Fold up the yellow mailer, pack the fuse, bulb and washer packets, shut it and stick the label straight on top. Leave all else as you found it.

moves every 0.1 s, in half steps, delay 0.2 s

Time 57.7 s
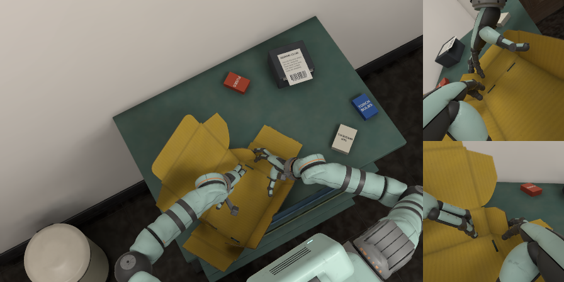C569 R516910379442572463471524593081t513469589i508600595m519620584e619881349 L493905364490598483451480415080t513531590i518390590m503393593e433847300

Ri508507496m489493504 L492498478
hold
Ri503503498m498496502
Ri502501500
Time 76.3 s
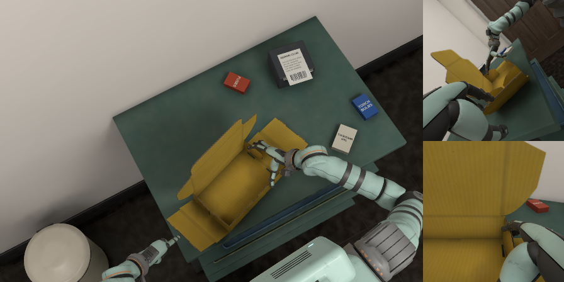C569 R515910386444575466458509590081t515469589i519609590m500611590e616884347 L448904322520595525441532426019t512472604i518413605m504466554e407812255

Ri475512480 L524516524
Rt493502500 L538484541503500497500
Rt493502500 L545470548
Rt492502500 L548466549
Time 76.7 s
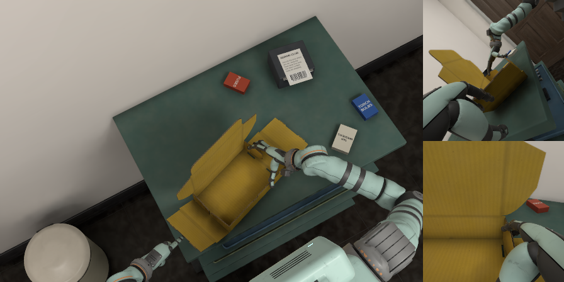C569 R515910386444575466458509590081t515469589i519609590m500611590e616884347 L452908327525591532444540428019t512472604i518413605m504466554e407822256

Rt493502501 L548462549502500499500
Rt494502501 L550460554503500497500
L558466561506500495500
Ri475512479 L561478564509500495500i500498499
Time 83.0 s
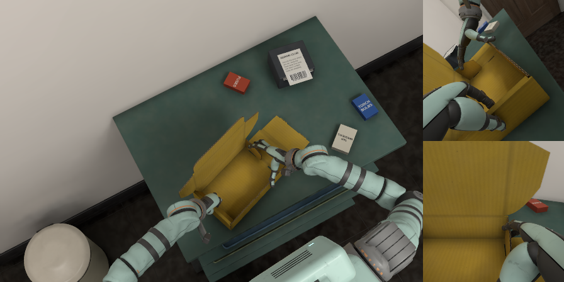C569 R515910386444575466458509590081t515469589i519611590m500612589e616884347 L479911354497600497438496421000t512464606i515440605m505462553e420849283

L501514504488500508500t504473488i502516495
L503518503485500510500t504474489i501515496
L501522502485500510500t504475490i501513497m500500501
Ri475507486 L498524501489500509500t504475491i501512498
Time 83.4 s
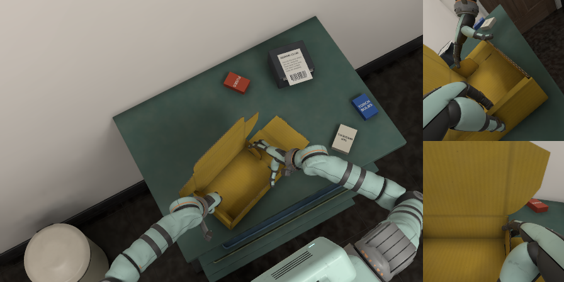C569 R515910386444575466458510590081t514469589i519611589m500612589e616884347 L480912354492599490439488422001t511465606i513440604m505462551e422847288

Rt495503502 L498524501t504476491
Ri475506486 L497524500494500502500i501512498
Lt504475491i501511498
hold
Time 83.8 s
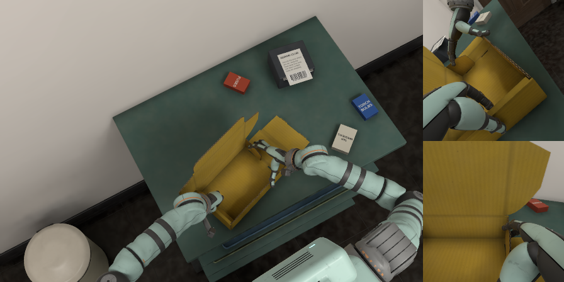C569 R515910386444575466458510590081t514469589i519611589m500612589e616884348 L480912355489599487439483423003t511466606i513439604m505462550e424846290

Ri475506487
Lt504476491
L497518500
L497506500
L499494498
L499494498
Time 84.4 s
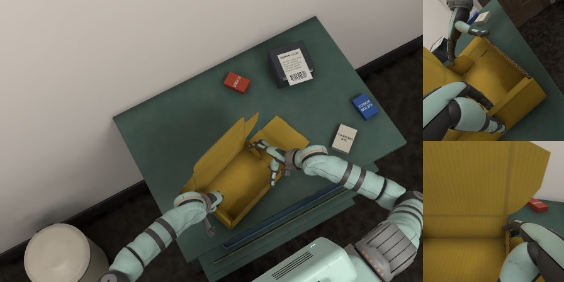C569 R515910386444575466458510590081t514469589i519610589m500612589e616884347 L480912355489598487439483423003t511466606i513439604m505462550e424845290

L498494501t503479492
hold
hold
L500498500t504476490i502516496
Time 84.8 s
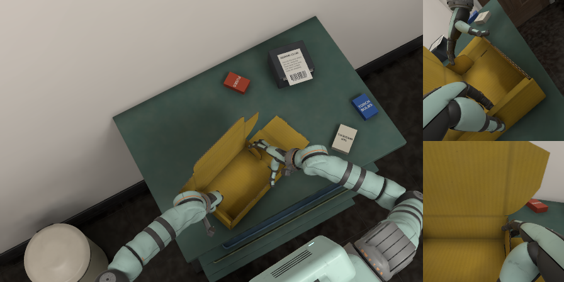C569 R515910386443575466458509590081t515469589i519610590m500612590e616884347 L479911355489598485439481423002t511464606i513438605m505462552e423845290

Lt506466483i504527491m500501502
Ri475507487 L499498498506500495500t506462479i504531488m500501501
L499496498515500490500m500500501
Rt494503501 L497498497518498487500t506462478
L497498497517500486500t506461478i500527489
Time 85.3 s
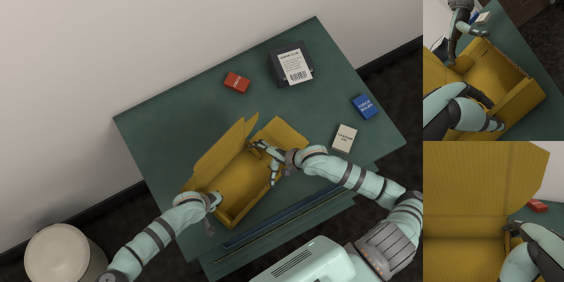C569 R515910386443575466458509590081t515469589i519610590m500612590e616884347 L479911354492599491438488422000t512464606i516441604m505462552e422846287

Rt495503502i475506487 L500498497517500486500
Rt496503502 L499498496518500484500
L499500496518502484500
Rt496503502 L500500497517502486500t507460477
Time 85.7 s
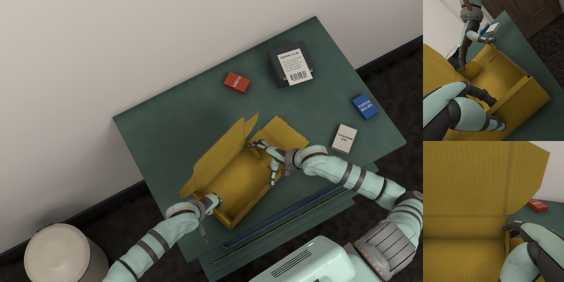C569 R515910386443575466458509590081t515469588i520610590m500611590e616884347 L479911354501600503439503421000t513465606i523444604m505461553e419851279

Rt496503502 L500500497518500484500
Rt497503502 L499502496519500486500
L500502497521502484500
Rt496503502 L500502497520502483500t508460477i493525488
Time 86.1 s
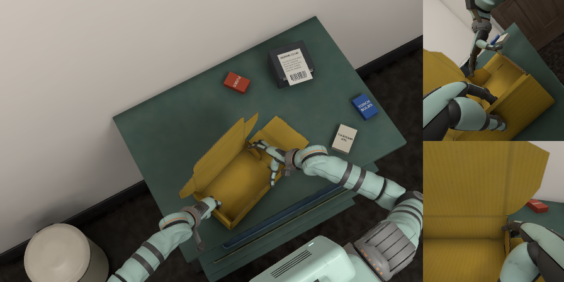C569 R515910386443575466458509590081t515468588i520610590m500611590e616884347 L479911354512598516440520423000t513465606i524444604m505461553e417856271

L502502499514500488500
Rt496503503
hold
Rt497503502 Lt511461477i499526489
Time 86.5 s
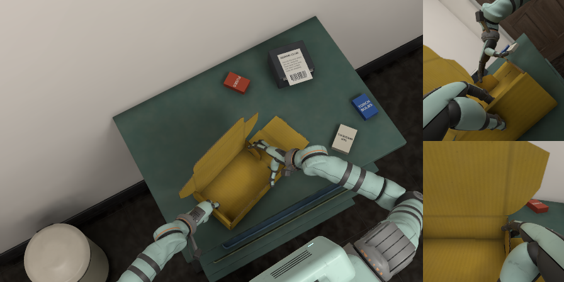C569 R515910386443575466458509590081t515468588i519610590m500611590e616884347 L479911354521594527442534426000t512464605i519443605m505461554e417859267

Rt496503502
R497506497i475506486
R499504498t496503502 L503500503500502500500i503525490
R502504496497504503500 L500500506500506500500
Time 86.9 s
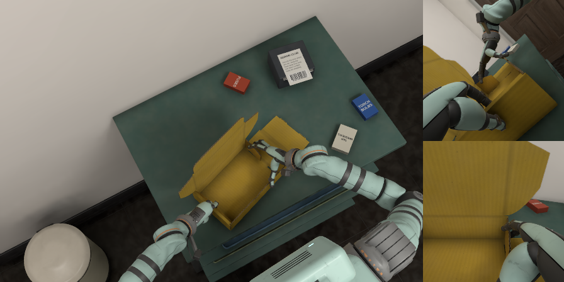C569 R515910386443575466458509590081t516469588i519609590m500611590e616884347 L479911354521594527442534426000t513464605i513442604m505462553e417859267

R502504493497508503500i475508485 L498500510499508498500
R502504490497510503500 L496502511499512498500t506462477i498528487
R504504489497512503500 L492502515500514500500e499468533
R504504486497514503500t498503503i475509485 L489502518501514502500e506496522
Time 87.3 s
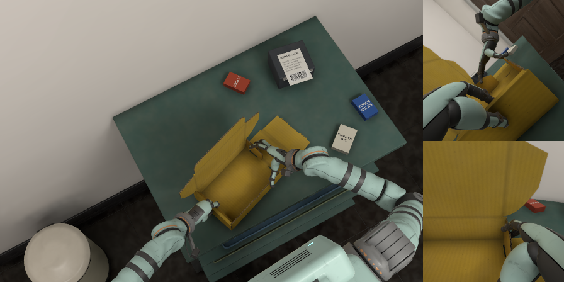C569 R516910386442575469463509592081t515469588i519608591m500611590e616885345 L478911355523594525437534430000t518463605i520442605m505462553e416852272

R502504487497514503500 L490500519500514500500t506462478i503527489e511522509
R502504490498512504500t498503502i475509484 L492500515499512498500e514528504
R502504490498510501500 L495500512502510499500e512522505
R502500493501500492500 L498500507
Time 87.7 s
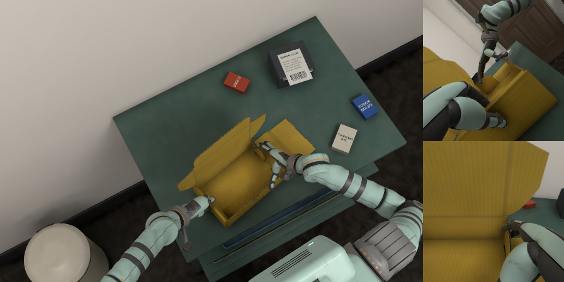C569 R517910385439575475472509596081t515469589i519609590m500611590e616889340 L476911358525594523431534436000t516463605i512441605m505462553e417854274

R503498497504490483500i475509484 Lt505462478i505526489
R503496500506486479500t498502501
R504494502506486476500t498501501
R506492500506486476500
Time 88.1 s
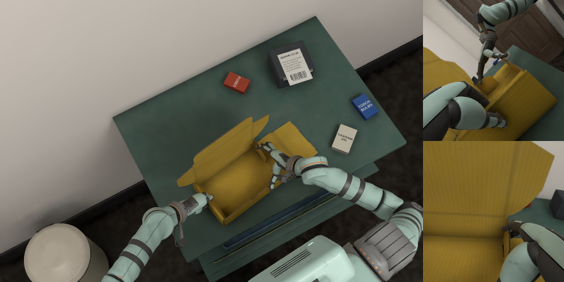C569 R518910385447582477472509596081t515470589i518610590m500610591e614887344 L475911359526594522428534439000t516462605i512441605m505462553e418855274

R506492500506486476500
R504492499507486478500t499500500m518470505 Lt505464479i504528488
R504492502509486479500i478507486m518474504 L502500499499500498500
R508494506509488479500t500499499i480501492m510488500
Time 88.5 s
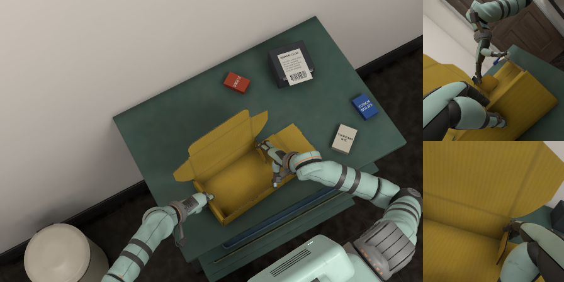C569 R520909385467592478464510593081t514470590i516614586m503599596e612883352 L475911360526594523428534439000t515461605i513440605m505461554e418855275

R509492508510488478500i482497497m509503499 Lt505467481i504531488
R505492503509488477500t499499500i500491510m502517498
R505490503510486478500i506488513m495525495
R511484504511480485500t499499500i508488514m492527494
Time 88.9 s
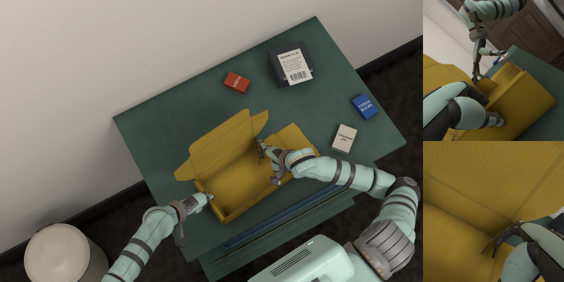C569 R522908387485597482457510590081t514470589i508623575m514578599e609880358 L475911360526594522428534439000t514460605i513439605m505462553e418855274

R515476505511476491500i506489512m493523493
R513476502509474492500i504493507m497514494
R508478501509472492500m496507496
R502482499506470495500i501499501
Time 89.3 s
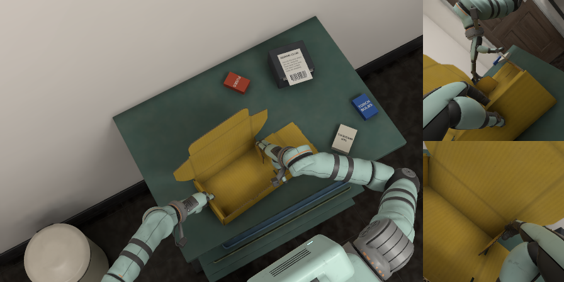C569 R525904388499599490442508581081t513469589i517611589m505607593e611875362 L475911360526594522428534439000t515460605i514439605m505462553e418855274

R496488495503468497500
R493492495500468497500m500501499
R492492494499468498500 Lt503468482i503531487
R491492492499468498500i499500500
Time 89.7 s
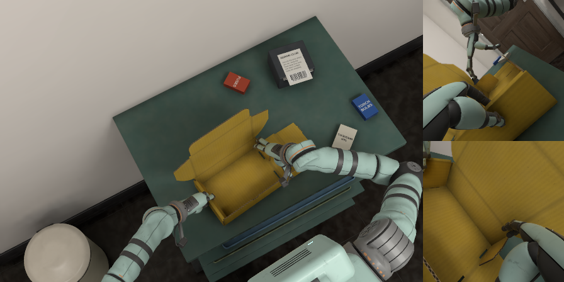C569 R525902388504600493426508567081t513469589i519610590m502610591e612871365 L475911360526594522428534439000t515460605i514439605m505462553e418855274

R489492491500468497500m501500500
R489492491500468497500
R489492491500470497500
R489492491500470497500
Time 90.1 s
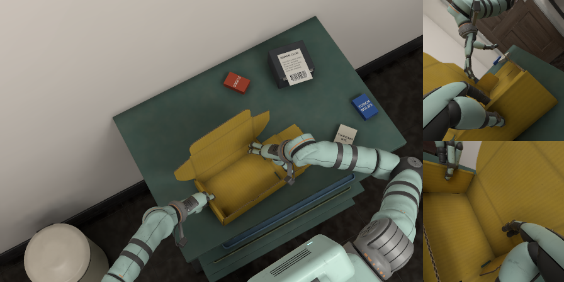C569 R522901386508600495411510544081t513469589i518610590m503611591e611868367 L475911360526594522429534439000t515460605i516439605m505462553e418855274

R489492491499468498500
R489494491499468498500e484500506
R489492491500470497500e482502507
R489492491500470497500
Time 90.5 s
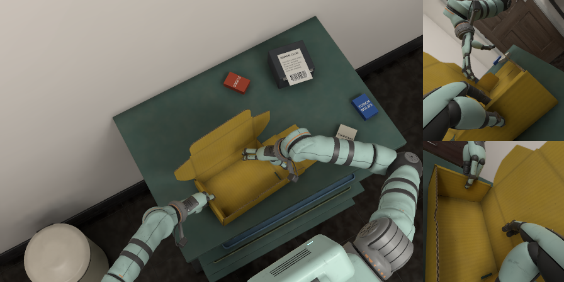C569 R520900385511599497403511521081t513469589i518610590m504611591e609867369 L475911360526594522429534439000t515460605i516439605m505462553e418855274

R488492492500468497500
R489492491502468499500
R491492492502472499500
R495494494499484498500
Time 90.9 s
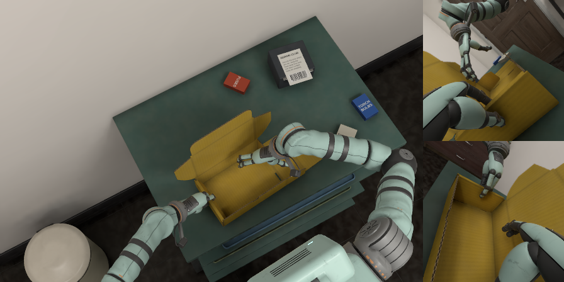C569 R518899384513599500401513500081t513469589i518610590m504610591e605866372 L475911360526594522429534439000t515460605i516439605m505462553e418855274

Li502532486
R500498497500498500500
hold
hold
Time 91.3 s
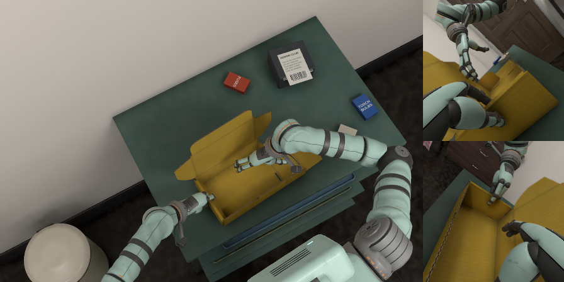C569 R517898383514599501401514490081t513469589i518610590m504610591e603865373 L475911360526594522429534439000t514460605i514439605m505462553e418855274

hold
hold
Lt503469482
R502496496
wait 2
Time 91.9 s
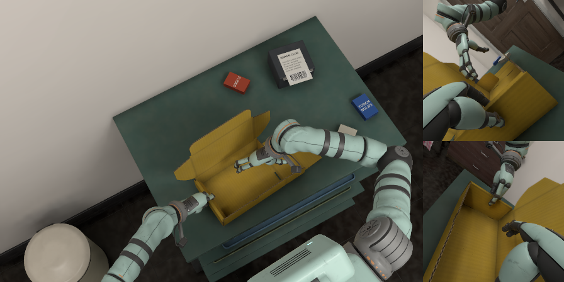C569 R517898383514599501402514490081t513469589i518610590m504610591e603865373 L475911360526594522428534439000t513460605i513439605m505462553e418855274

hold
Rt504503502i500501499
Rt528521509i501503498m500504500 Lt503469483
Rt550549504i503505496m500509500
Rt553576488i504507495m500513498
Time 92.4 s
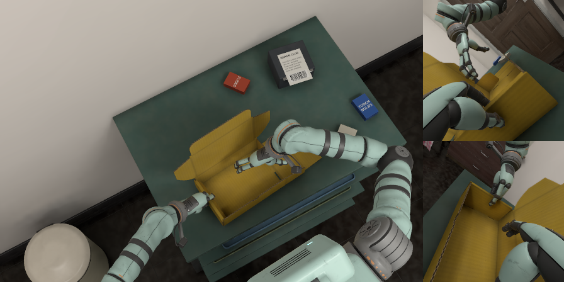C569 R517898383514599501402514490081t520473592i518611589m504611591e604865373 L475911360526594522429534439000t513460605i513439605m505462553e418855274

Rt525589470i504506495m500514494
Rt488577467i502504497m500508496
Rt476548478i501503497
Rt479522490m500501500
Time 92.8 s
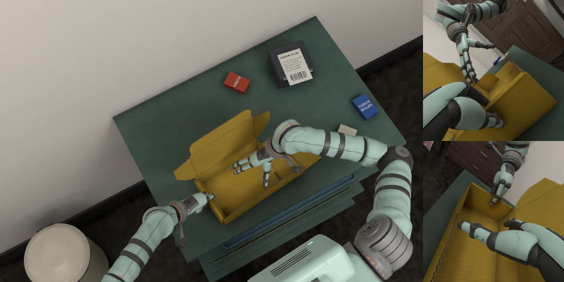C569 R517898383514599501402514490037t563574569i522619583m503628586e604865373 L475911360526594522429534439000t513460605i513439605m505462553e418855274

Rt490508496 Lt502469483i505532486
R495520491500496506500t494502501
R487558479497488518500
R481580472495482525500t498501500
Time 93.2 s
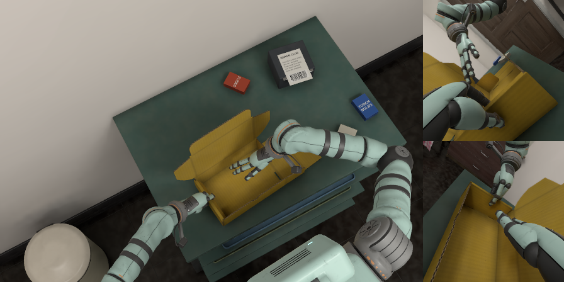C569 R516902381510599501401510487025t548587563i522620582m503629586e604867372 L475911360526594522429534439000t513460605i513439605m505462553e418855274

R474584470497480524500e490572443
R467576471497484518500e477562449
R461568470498488515500 L499500498
R461550473498492510500t501500500
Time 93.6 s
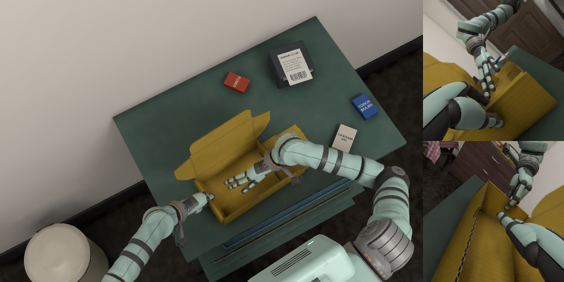C569 R510918376495600498403495475025t547587562i522620582m503629586e602881360 L475911360526594522429534439000t513460605i513439605m505462553e418855274

R466524476500496506500
R476506481
R484496488t498501500 Lt502470484
R488494492t497501500 L502500499
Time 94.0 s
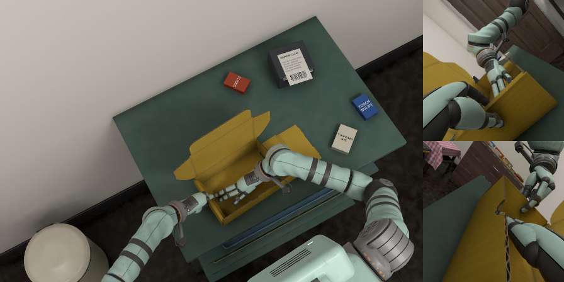C569 R502926371490599497405490471025t548587562i522620582m503629586e596887356 L475911360526594522429534439000t513460605i514439605m505462553e418855274

R489494491
R489494491t499500500 L504502499
R489494491t501499500 L506502500
R488494489
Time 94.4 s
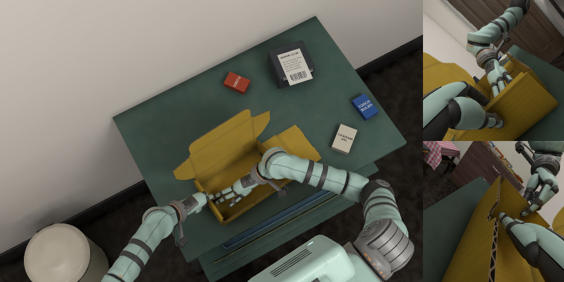C569 R500925370490599497405489472023t545588562i522620582m503626589e594887356 L475911360526594522429534439000t512461605i514442604m505462553e418855274

R486496491m501505495 L506502500t503469483
R489496491m501503496
Rm502504495
Ri501502498m503505494
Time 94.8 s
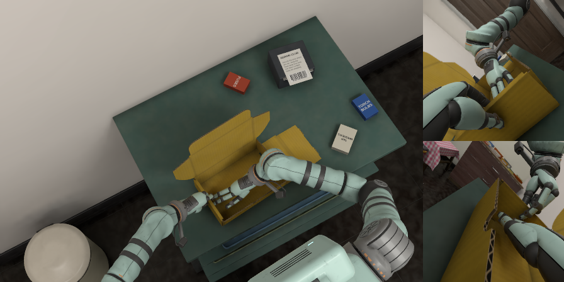C569 R498924369489599497405489472022t546587562i522619583m502624591e593887356 L475911360526594522429534439000t512461605i514445604m505462553e418855275

Rm503506493
Ri501503496m503507492
Ri502504496m504508491 L508504501
R497500497i502504495m504509490 L508510501
R497502497 L507514502
R497500497i502505493m504509490 L506520500t506464479i503523490
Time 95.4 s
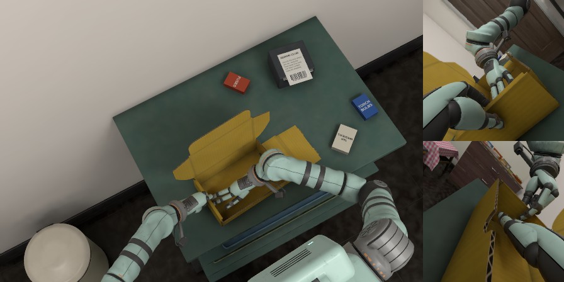C569 R498925368489599497405489472022t546587562i522619584m502624590e593887356 L475911360526594522429534439000t512461605i514445604m505462553e418855274

R499502498i502504495m505509490 L506524500
R499502498i502504495m505509489 L507530502
R499502498i502503495m505509490 L507532502
Ri502503495m506509489
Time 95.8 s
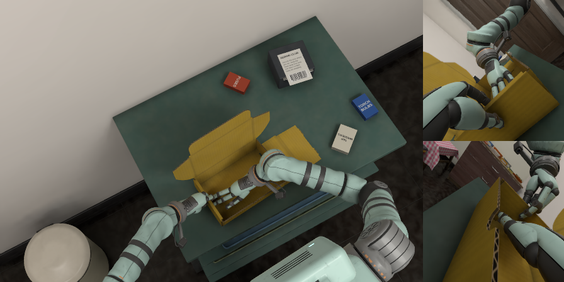C569 R499925369489599497404489473024t546587562i522621581m502626588e593887355 L475912360526594524429535439000t512460604i517444605m505461554e419857274

Ri502503495
Ri501502496m506509487
Rm506509488
Lt505471485i499519493
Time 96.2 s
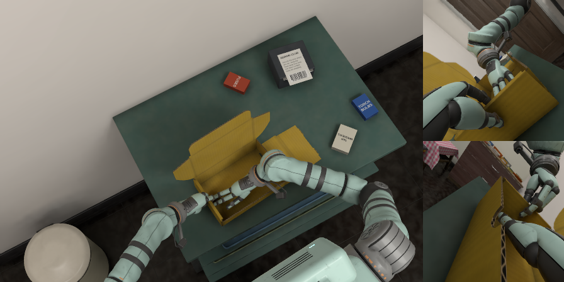C569 R499926369489599497404489473025t546587562i523622580m502627588e593888355 L475912360526593524429536439000t512460604i518444605m505461554e419857274

R497496500i500502497m507509487 Lt504475488i498514495
Ri500501498 Lt504479490i498511496
R500496500m507509486 Lt503481492i498509497
R500496500i499501499 Lt503483493i499508498
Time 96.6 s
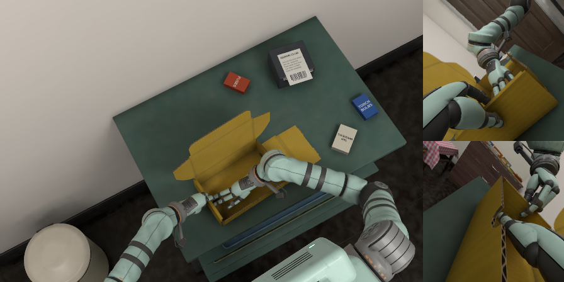C569 R499926369490599497404490473025t546587562i523622580m503628587e593887356 L475912360526593524429536439000t512460604i515443605m505461554e419857274

Rm507508488 Lt502484493i499507498
R497496500m507506491 Lt502485494i500506498
Li500505499
Rm506507489 Lt502486495
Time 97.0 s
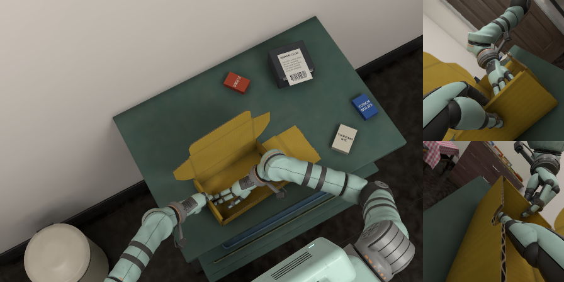C569 R500926369490599498404490473026t546587562i522623579m504629586e594887356 L475912360527593524429536439000t512460604i514442605m505461554e419857274

R511490509498498501500m506507488 Lt503478490i501513496
R533476529497496505500 Lt506467482i503524491m500502500
R553464549497494508500m503505491e545478512 Lt506466479i503526489m500502499
R561460561496494511500m497498503
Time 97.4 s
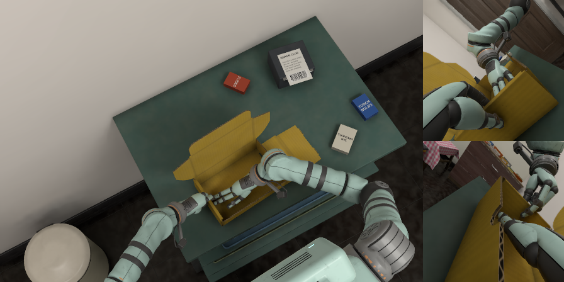C569 R503923371488599496405488472029t546587562i522623579m509634579e597886357 L475912360527593524429536440000t512459604i514442605m505460554e419857274

R559462565496492514500m495495506 Lm500501499
R558464566495492512500m495495506
R558466569495494512500
R560474569495494512500m498499500
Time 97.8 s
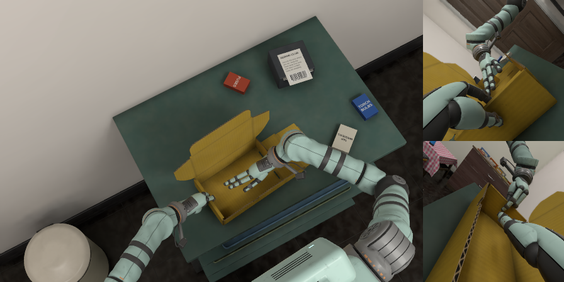C569 R514916383480598494408479468027t546587562i522623579m506630585e606880360 L475912360526593525429536439000t512458604i520442605m505460554e419857274

R563488567494494511500m499499500
R568502566495494510500m500499500
R556516555497496508500m500503496 L506524500
R535530534 L506512500
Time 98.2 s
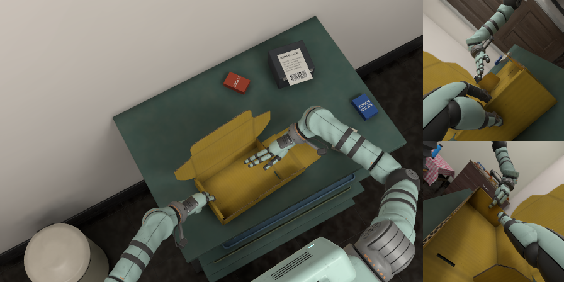C569 R528911397471595488412469465024t546587562i522623579m504625590e610875362 L475912360526593525429536439000t512458604i520442605m505460554e419857274

R517532514 L504506499
R508524501
R506518492500500500500m500503496
R506516489m500502496
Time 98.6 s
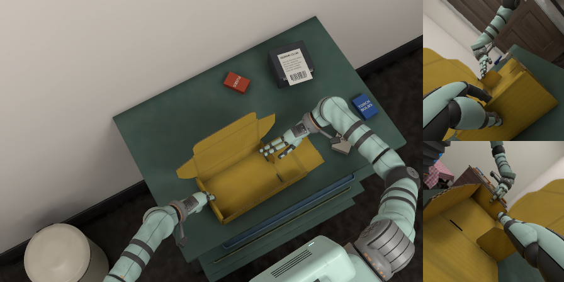C569 R535917404468594487413466464025t546587562i522623579m504626589e609876362 L475912361526594523429535439000t512457604i521443605m505460555e418856274

R503512492m500502496 L503510497
L503516497
Rm500501498 L503522497
Rm500501498 L503528497
